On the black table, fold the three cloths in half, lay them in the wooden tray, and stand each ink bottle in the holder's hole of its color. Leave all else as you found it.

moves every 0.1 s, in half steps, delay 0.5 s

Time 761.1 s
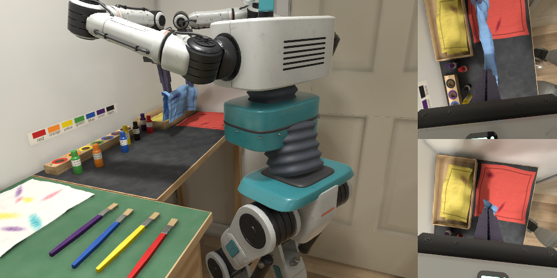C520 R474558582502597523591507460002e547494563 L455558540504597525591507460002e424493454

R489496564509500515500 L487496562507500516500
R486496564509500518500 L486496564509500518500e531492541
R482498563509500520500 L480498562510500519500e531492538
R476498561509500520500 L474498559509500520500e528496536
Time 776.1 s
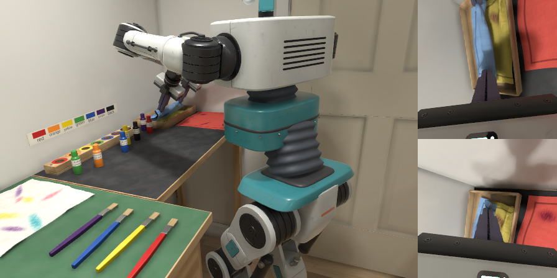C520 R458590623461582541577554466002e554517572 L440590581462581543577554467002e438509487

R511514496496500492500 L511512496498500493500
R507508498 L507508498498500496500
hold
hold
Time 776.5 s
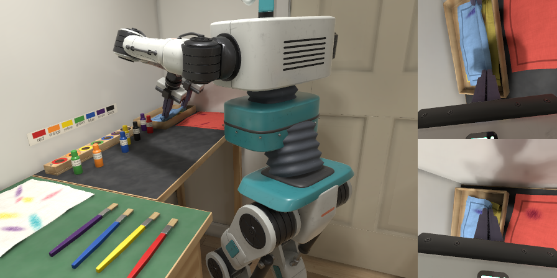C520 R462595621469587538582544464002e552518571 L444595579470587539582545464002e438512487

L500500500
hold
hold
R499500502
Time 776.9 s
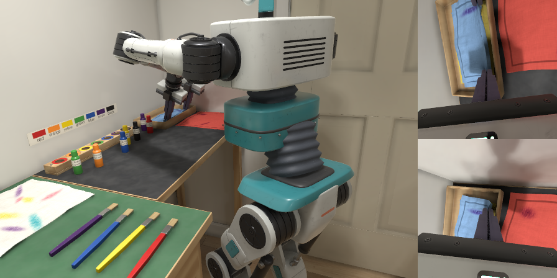C520 R464597620472589536584541463002e551519571 L446597579473588538584541464002e438514486

R496498502500500500512 L497498500500500500512
R496498502 L494498501
R496498502500500500514 L493496502500500500514
R496500502
R497498500 L499498502e503492503
R498496499 L500494500
R501490496 L503490497
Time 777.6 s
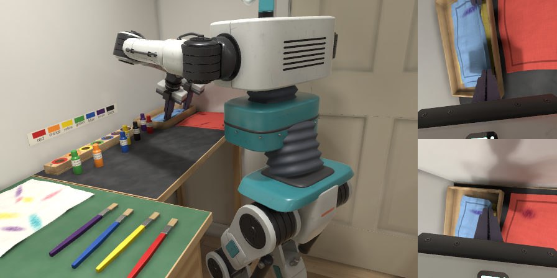C520 R463597621472589536584541463002e551519570 L445597579473588538584541464004e437514486

R505482491 L505484491
R509472489500500500504 L507474488500500500504
R511464486 L510464485
R513460485500500500508 L511460483498500499512
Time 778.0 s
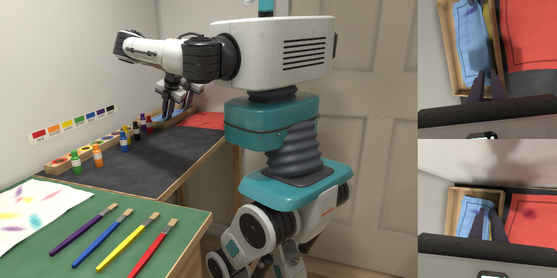C520 R463596621472589536584541463016e550519570 L445596579473588538584541464016e438512486

R513462485 L511462483
R510470488 L509470486500500500500
R506484492 L506484492
L501494498
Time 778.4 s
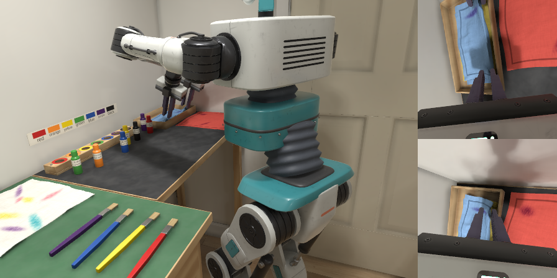C520 R465590618472589536584541464028e553515572 L446590576473588538584541464022e436509484

R500500500 L500500500
hold
hold
Re494486495
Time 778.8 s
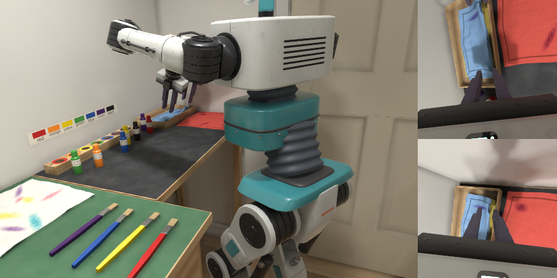C520 R467584616472589536583541464028e557510573 L448584574473588539584541464028e435505482

Re486472489
Re487466487
R500500500e480460483
Re483464483
hold
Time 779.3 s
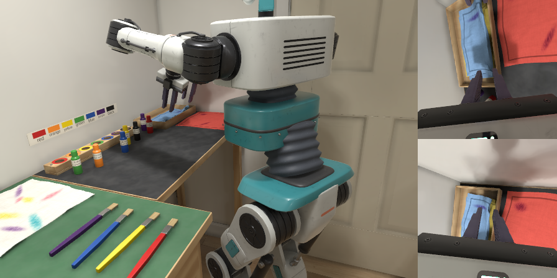C520 R467584616472589536584541464028e557509573 L448584574473588538584541464028e435505482

hold
hold
hold
R507500498498500496505 L506500499498500496505
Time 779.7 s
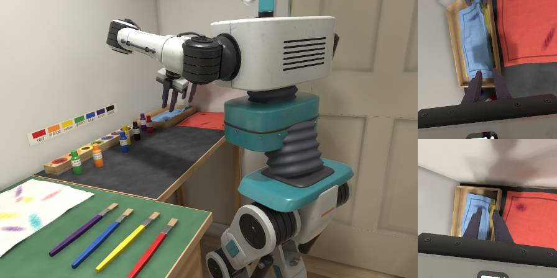C520 R467584616472589536584541464028e554502570 L448584574473588538584541464028e435505482

R515502497498500490510 L514502499496500492510
R525502495497500485500 L528502497494502485500
R538504492494502479515 L541504495494502479506e500502500
R550506490492502475500 L552506494492500472500
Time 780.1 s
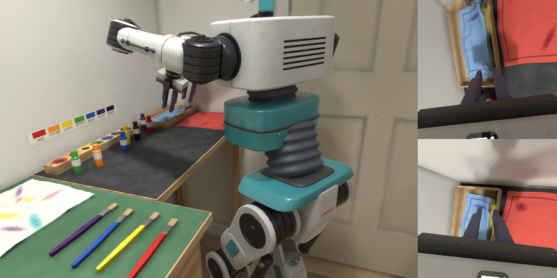C520 R467584616472589536584541464028e554501569 L448584574473588538584541464028e435505482

R560508487492502472505 L562508491491500470505
R564510488493500474500e509508508 L566510489490502474500
R563512487492500478500e520512514 L561512488492502481500
R563518487494502482500 L560516490494500485500
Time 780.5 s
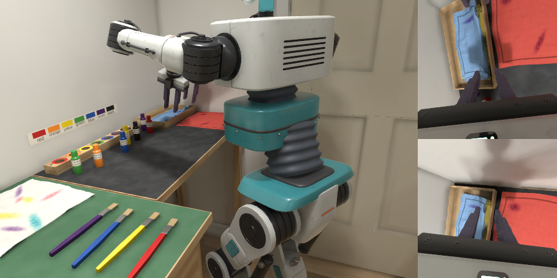C520 R474585615484593533588528462043e552501569 L455585573486593534588528462043e435506482

R560522487494502485500 L559522489495500488500
R558526486495500488500 L559528489496500489500
R556532486495500491500 L557532487498500490500
R547530490496500492500e527512514 L546530489498500493500
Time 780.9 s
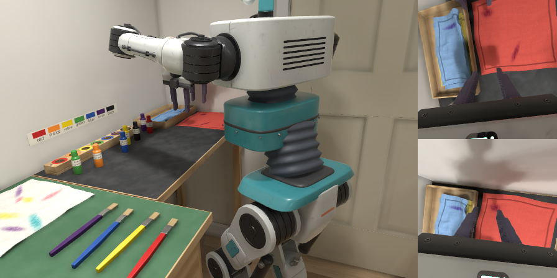C520 R487587612501596528591510460048e555502570 L469587571503596529591509460048e436510484

R536526491e527516514 L533526491
R524518493e522512511 L522518495498500499500
R514510496 L514510496
hold
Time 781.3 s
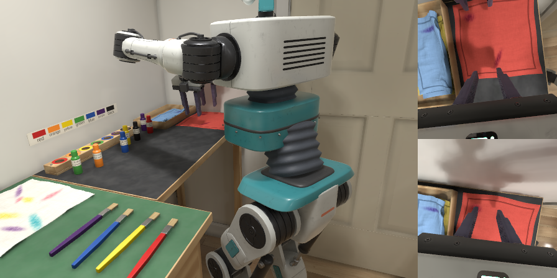C520 R498592609509596525592502460048e560502573 L480593568510596526592502460048e437514486

hold
R500500500
hold
R500502500 L500502500
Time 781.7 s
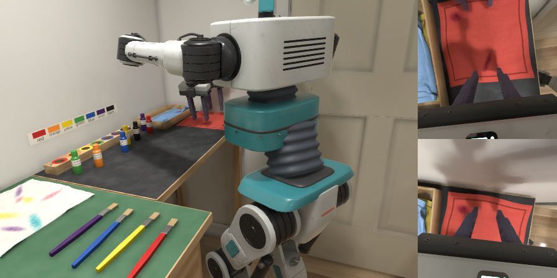C520 R504597608511596524592500460048e565505575 L486597567511596525592500460048e439516488

R500506503 L500506503
R500512503 L499512504
R501518506 L499518504
R499522507 L499522507e506504505
R499520507 L499520507e506502505
R501516506 L499512504e503504503
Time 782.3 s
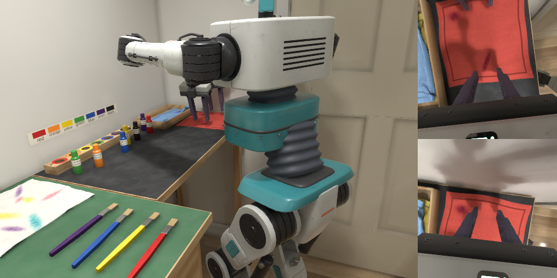C520 R504597608511596524592500460048e565505575 L486597567511596525592500460048e439516488

Le500504500
L500502500
hold
hold
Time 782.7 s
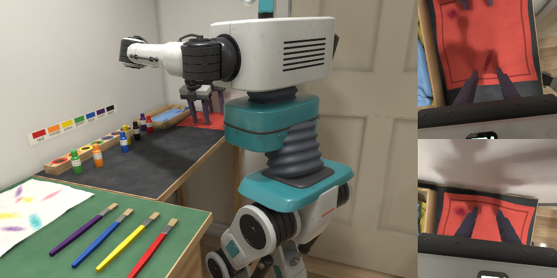C520 R504602609511596524592500460048e564508575 L486602568511596525592500460048e440518489

hold
R500502500 L502502501
R500504500 L502504501
L500506503
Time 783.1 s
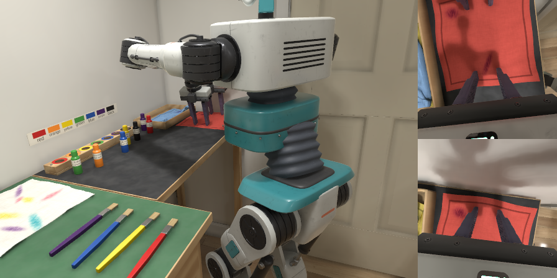C520 R504602610511596524592500460048e564508575 L486602569511596525592500460048e440518490

R502502501 L499506502
R502504501 L500508500
hold
R500506503
R500508503497500500500 L500506500
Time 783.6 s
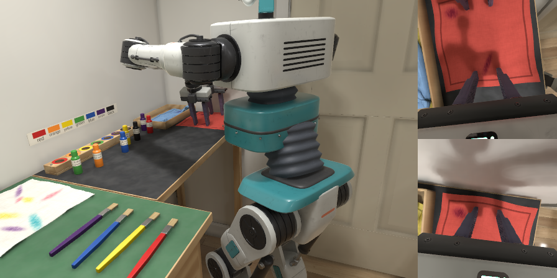C520 R504603610511596524592500460048e564509576 L486603569511596525592500460048e441519490

hold
R500508503500500500500
hold
hold
R500506503500500500493 L500506500500500500493
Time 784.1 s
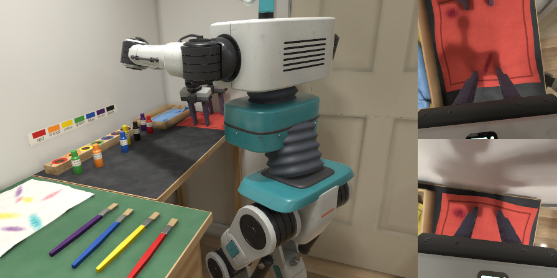C520 R505603610511597524592500460048e564509576 L486603569511596525592500460048e441519490

L500508503
R500508503
R500508503500500500504 L500506500498500499504
hold
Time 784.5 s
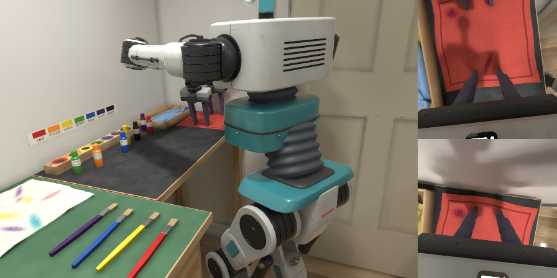C520 R505603610510597523592500460048e564509576 L486603569511596526592500460048e441519490

L500508500
R502508501501500498495 L502508501500500500496
hold
L500508500500500500495
hold
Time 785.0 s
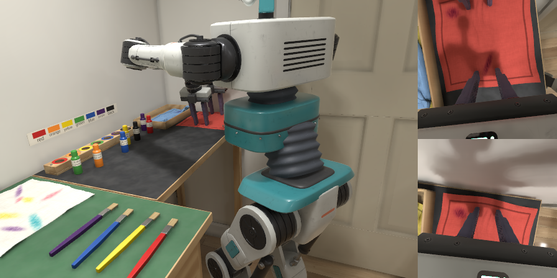C520 R504603610510597523592500460042e564509576 L486603569511596525592500460042e441519490

hold
R502510501
R502510501500500500494 L500508500498500499494
hold
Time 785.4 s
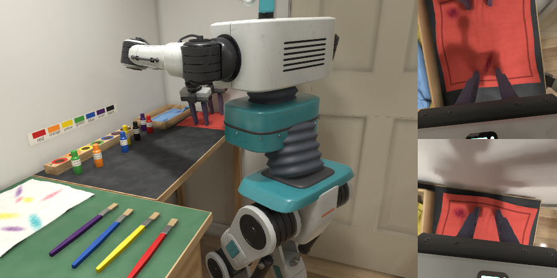C520 R504603610511597524592500460038e564509576 L486603569511596526592500460038e441519490

R502508501
R502508501498500499500
R502510501498500499495 L501508498500500500495
hold
